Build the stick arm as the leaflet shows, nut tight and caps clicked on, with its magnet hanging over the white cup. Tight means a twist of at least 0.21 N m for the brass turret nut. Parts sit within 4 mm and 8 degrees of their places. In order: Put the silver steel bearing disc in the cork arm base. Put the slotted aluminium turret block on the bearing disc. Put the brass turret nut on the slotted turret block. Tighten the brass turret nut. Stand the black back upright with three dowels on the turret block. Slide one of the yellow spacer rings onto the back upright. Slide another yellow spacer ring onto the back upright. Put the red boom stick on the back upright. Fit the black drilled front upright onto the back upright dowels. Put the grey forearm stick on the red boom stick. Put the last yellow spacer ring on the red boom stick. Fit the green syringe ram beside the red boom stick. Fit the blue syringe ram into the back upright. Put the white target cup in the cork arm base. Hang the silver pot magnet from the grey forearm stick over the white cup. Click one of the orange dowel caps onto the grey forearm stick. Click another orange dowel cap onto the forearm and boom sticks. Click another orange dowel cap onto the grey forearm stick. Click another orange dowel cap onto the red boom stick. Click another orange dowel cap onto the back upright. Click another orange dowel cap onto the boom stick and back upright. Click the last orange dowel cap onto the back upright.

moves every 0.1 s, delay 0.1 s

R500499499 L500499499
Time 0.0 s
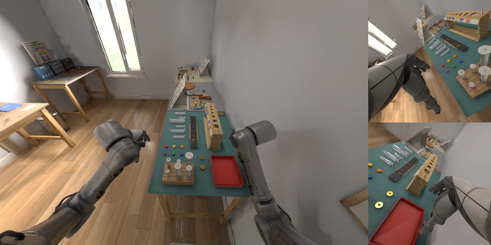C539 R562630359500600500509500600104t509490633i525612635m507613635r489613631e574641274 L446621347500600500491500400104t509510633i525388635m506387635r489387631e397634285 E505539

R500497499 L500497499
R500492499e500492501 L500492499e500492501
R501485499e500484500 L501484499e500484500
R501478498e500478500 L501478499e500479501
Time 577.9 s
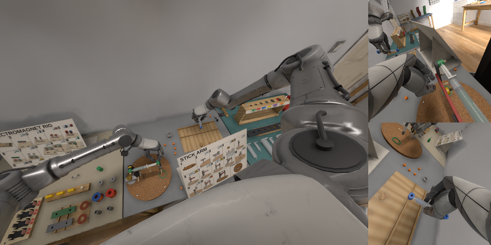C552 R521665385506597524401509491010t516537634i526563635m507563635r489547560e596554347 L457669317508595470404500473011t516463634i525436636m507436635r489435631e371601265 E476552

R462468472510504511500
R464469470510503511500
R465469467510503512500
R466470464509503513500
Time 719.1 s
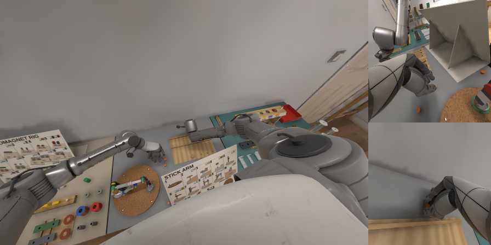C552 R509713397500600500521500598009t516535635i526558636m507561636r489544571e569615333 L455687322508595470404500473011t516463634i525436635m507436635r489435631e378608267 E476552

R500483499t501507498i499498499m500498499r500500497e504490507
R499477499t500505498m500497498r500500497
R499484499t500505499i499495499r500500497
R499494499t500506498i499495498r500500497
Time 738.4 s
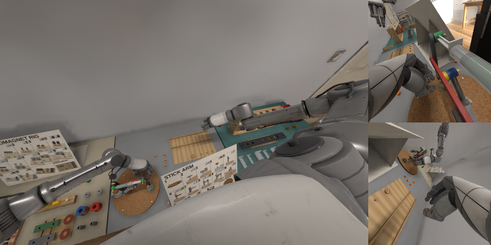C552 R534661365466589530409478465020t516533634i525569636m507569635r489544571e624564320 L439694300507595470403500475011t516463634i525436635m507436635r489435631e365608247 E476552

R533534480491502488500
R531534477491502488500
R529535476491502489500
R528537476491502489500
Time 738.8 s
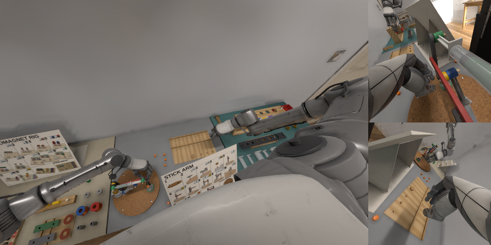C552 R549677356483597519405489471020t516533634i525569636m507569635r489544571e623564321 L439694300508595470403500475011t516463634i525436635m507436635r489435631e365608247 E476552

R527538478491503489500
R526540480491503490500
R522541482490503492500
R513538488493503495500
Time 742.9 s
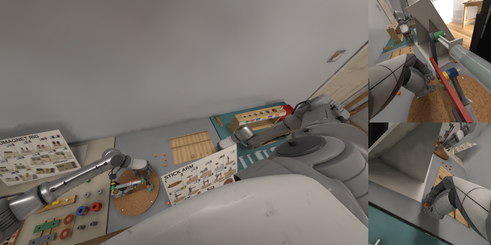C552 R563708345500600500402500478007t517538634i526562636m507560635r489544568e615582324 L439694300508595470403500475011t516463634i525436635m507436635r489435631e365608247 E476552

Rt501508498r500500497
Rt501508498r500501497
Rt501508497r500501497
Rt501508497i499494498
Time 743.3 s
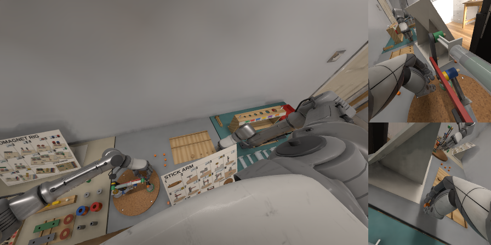C552 R563705345500600500402500478007t516538634i526562635m507560635r489544564e616580324 L439694300508595470403500475011t516463634i525436635m507436635r489435631e365608247 E476552

Rt501508497r500501498
R499490500501499500500t500509498 L499494501
R497474502503496501500t500509498r500501499e503478505 L498484505
R494461507504493502500t500509498r500501499 L498472506
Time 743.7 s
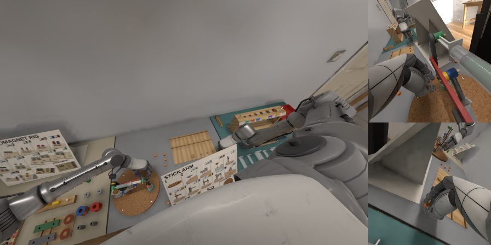C552 R563704345500600500403500477007t517538634i526562635m507560635r489545561e617579324 L439693300508595470403500475011t516463634i525436635m507436635r489435631e365608247 E476552

R489455513504489504500t501509497m499497499 L498461503
R486453518504487506500t501509497 L499464497500500499500
R484452521503485507500t501509497 L501476492
R483453522502485507500t500509497 L502488491
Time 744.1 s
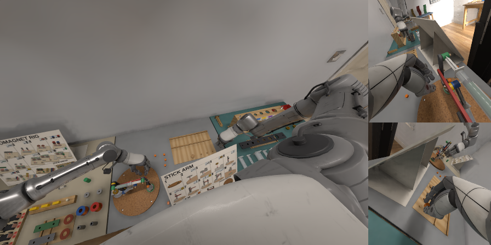C552 R559686350494600507407497463006t517539634i526562635m506560635r489546560e618565327 L438680302508595470403500475011t516463634i525436635m507436635r489435631e361601248 E476552

R483453523502485508500t500509498i498493498 L501495495500500500500
R483454524502484508500t500509498
R482455524501484508500t500508498
R480455522501484508500t500509497
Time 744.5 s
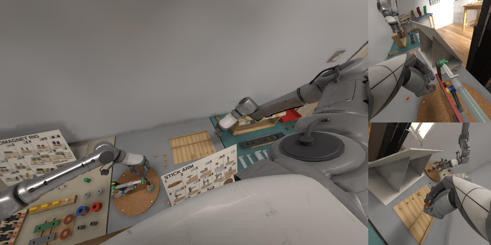C552 R550664362479598508420488441006t517539634i526562636m506560635r489546560e615554332 L439677300508595470403500475011t516463634i525436635m507436635r489435631e359600246 E476552

R477455517503484509500t500509497
R475456511505485510500t500509497e491489508
R475460504506486511500t500509497e492489507
R473463497507487512500t500509497e495492504
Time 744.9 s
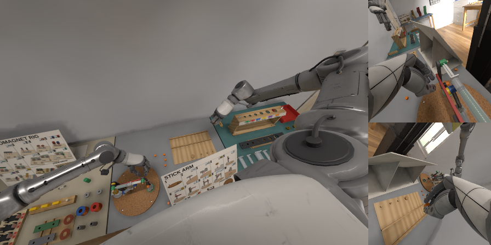C552 R542647368467594507436483425006t517539634i526562636m506560635r489546560e613549334 L439677300508595470403500475011t516463634i525436635m507436635r489435631e359600246 E476552

R473466491508488512500t500509497 Le500497504
R472470486509489513500t500509497
R472473482509490513500t500509497
R472476478510491514500t500509497 L500500498
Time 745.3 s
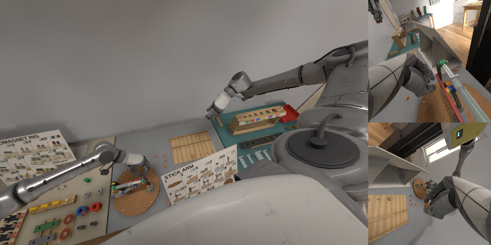C552 R530633366449586511454483413006t517539634i526562636m506560635r489546560e613545333 L439677300508595470403500475011t516463634i525436635m507436635r489435631e359599247 E476552

R472478474510492514500t499508497
R471481470510493514500t499508497
R471483468511493514500t499508497m501498499
R472485467511494515500t499509498
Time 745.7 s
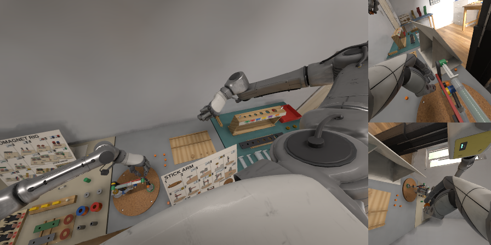C552 R517623356432572515467489406006t517539634i526562636m506560635r489546560e616544330 L439677300508595470403500475011t516463634i525436635m507436635r489435631e359599247 E476552

R472487465511495515500t499509498
R472489462511495515500t499509498
R472490461512495515500t499509497
R471492459512496516500t499509497
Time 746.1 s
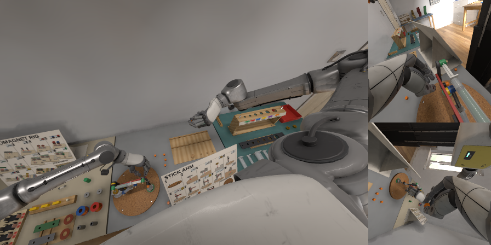C552 R502616340416550520477501403006t517538634i526562636m507560635r489546560e619549327 L439677300508595470403500475011t516463634i525436635m507436635r489435631e359599247 E476552

R470494458512496515500t499509497
R469496456512497514500t499509497e496533503
R468498455512498514500t499509497e493542503
R467502454512499513500t499509497
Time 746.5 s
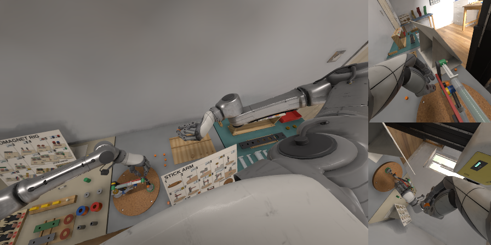C552 R491613325407530522481513403006t517539634i526562636m507560635r489546560e619558327 L439677300508595470403500475011t516463634i525436635m507436635r489435631e359599247 E476552

R467506455513501511500t499509497
R467510455513503508500t499509497
R468515455512506506500t499509497
R469521457512509504500t499509497e464568494
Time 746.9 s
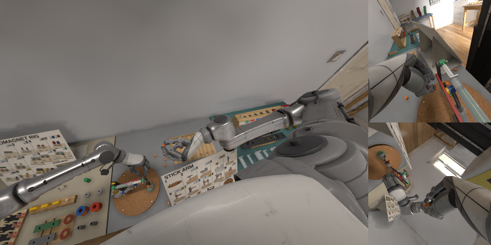C552 R476615307404511527476528407006t517539634i526562636m507560635r489546560e612582328 L439677300508595470403500475011t516463634i525436635m507436635r489435631e359599247 E476552

R471527458511512501500t499509497
R474531462510514498500t499509497
R478534467508515496500t499509498m500498500
R482535473506516494500t499509498
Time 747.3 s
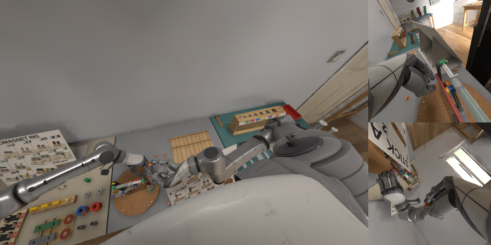C552 R464625291410502544461542418006t517539634i526562636m507560635r489546560e596612322 L439677300508595470403500475011t516463634i525436635m507436635r489435631e359599247 E476552

R486535478505517493500t499509497
R489536482504517492500t499509497
R490535484503517492500t499509497
R490535486503517492500t499509497
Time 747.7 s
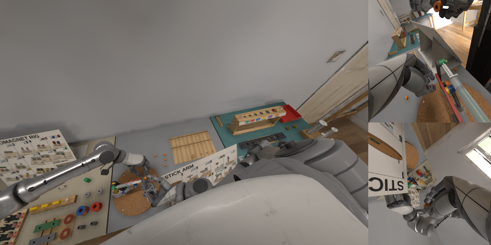C552 R458640283424504565447553434006t517539634i526562636m507560636r489546560e583633304 L439677300508595470403500475011t516463634i525436635m507436635r489435631e360599247 E476552

R490535487503518492500t499509497
R490535487504518492500t499509497
R490534488504517492500t499509497
R489535490505517492500t499509498e469513458
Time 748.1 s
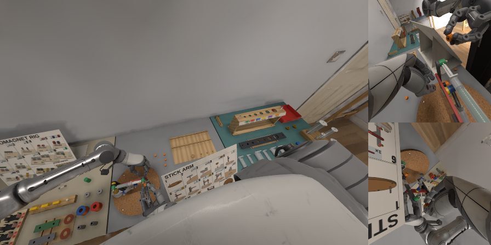C552 R454655279444508582438562452006t517539634i526562636m507560636r489546560e572645282 L439677300508595470403500475011t516463634i525436635m507436635r489435631e360599247 E476552

R488536492505517493500t499509498e467510462
R488534497506515493500t499509498e467507468
R487532504507513493500t499509497e467505477
R489523512506509495500t499509497
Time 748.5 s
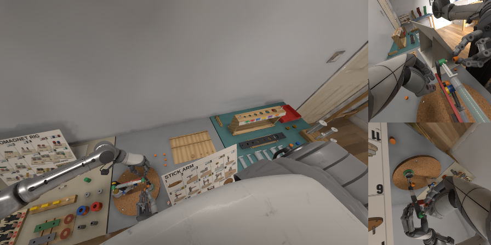C552 R450671277467504594436572474006t517539634i526562636m507560636r489546560e559649266 L439677300508595470403501475011t516463634i525436635m507436635r489435631e360599248 E476552

R492511519503504498500t499509497
R496502517500501499500t499509497
Rt499509497
Rt499509497
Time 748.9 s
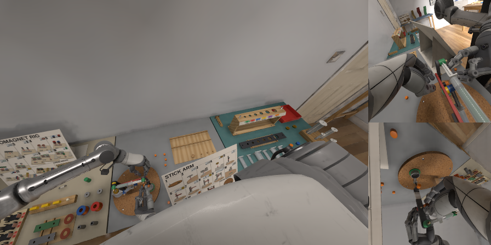C552 R446677283475500597438577484006t517539634i526562636m507560636r489546560e552650265 L439677300508595470403501475011t516463634i525436635m507436635r489435631e360599248 E476552

Rt499508497
R501499499t499508497
Rt499509497
Rt499509498
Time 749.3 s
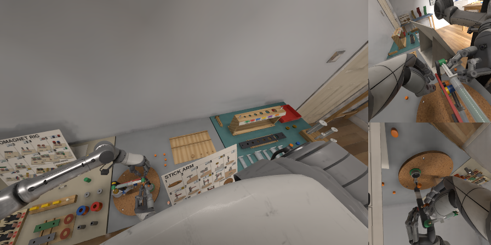C552 R446677284475500597438577484006t517538634i526562636m507560636r489546560e551650265 L439677300508595470403501475011t516463634i525436635m507436635r489435631e360599248 E476552

Rt499509498
Rt499509498
Rt499509497
Rt499509497
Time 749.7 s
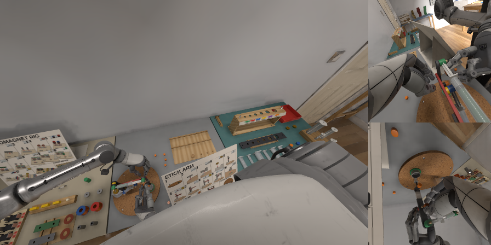C552 R446677284475501597438577484006t517539634i526562636m507560636r489546560e551650265 L439677300508595470403501475011t516463634i525436635m507436635r489435631e360599248 E476552

R502500500t499509497
R503500500t499508497m499498498
Rt499508497
Rt499508497
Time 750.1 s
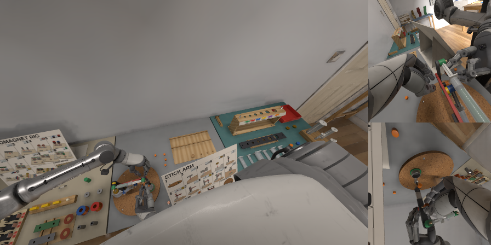C552 R446677284475500597438577484006t517539634i526562636m507560635r489546560e552650265 L439677300508595470403501475011t516463634i525436635m507436635r489435631e360599248 E476552

R501499499t498508498m500498500
R501499500t498508498
R501501505t498508498 L502500497
R501503509t498509497 L503500495
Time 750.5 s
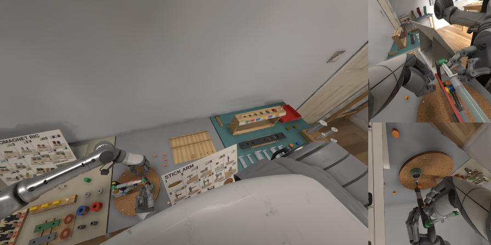C552 R446677284475501597438577484006t517538634i526562636m506560635r489546560e552650265 L439677300508595470403501475011t516463634i525436635m507436635r489435631e360599248 E476552

R501503507501500500500t498509497m500498499
R501501503t498509497
Rt498508498
R500499500t498508497
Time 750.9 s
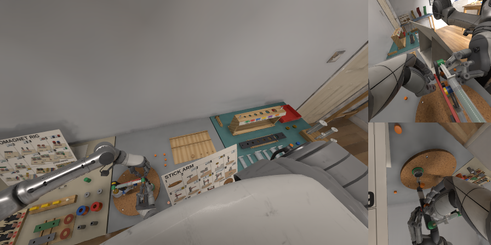C552 R446678287475500597438577484006t517539634i526562636m506560635r489546560e552650267 L440677299508595470403501475011t516463634i525436635m507436635r489435631e360599247 E476552

Rt498508497
R501498500t498509497
Rt498508497
R502499500t498508498
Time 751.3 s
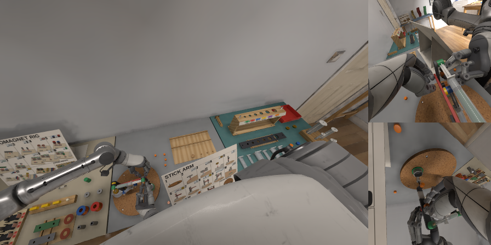C552 R446678287475500597438577484006t517539634i526562636m506560635r489546560e552650267 L440677299508595470403501475011t516463634i525436635m507436635r489435631e360599247 E476552

Rt498508498
R502500501t498508498
Rt498508497
R501500500t498508497
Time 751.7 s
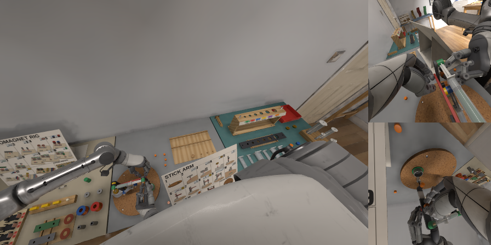C552 R446678287475500597438577484006t517538634i526562636m506560635r489546560e552650267 L440677299508595470403501475011t516463634i525436635m507436635r489435631e360599247 E476552

Rt498508497
R500499500t498508498
Rt497508498
R501499501t497508498
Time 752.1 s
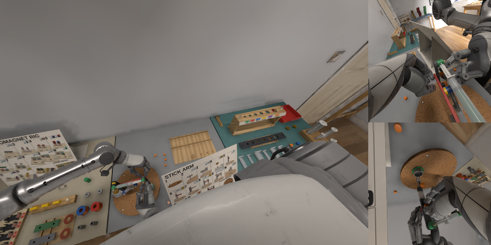C552 R446678287475500597438577484006t517538634i526562636m506560635r489546560e552650267 L440677299508595470403501475011t516463634i525436635m507436635r489435631e360599247 E476552

Rt497508497
R501499501t497508497
Rt497508497
Rt497508498
